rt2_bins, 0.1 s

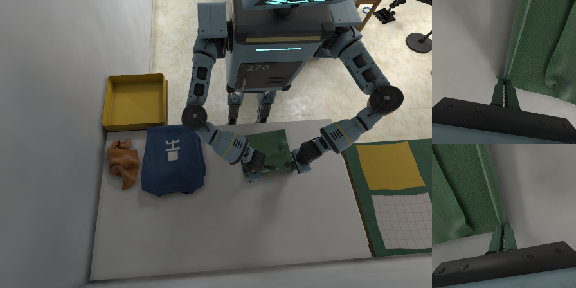R 492 -82 68, 7 2 -100, 99 12 7, 4. L 462 149 67, 6 0 -100, -99 -12 -6, 4. Base. Camera 712 -270 1114, -35 2 -94, 5 100 1

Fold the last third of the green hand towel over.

0 121 127 134 128 122 128 255 121 127 134 128 122 128 242 128 128 128
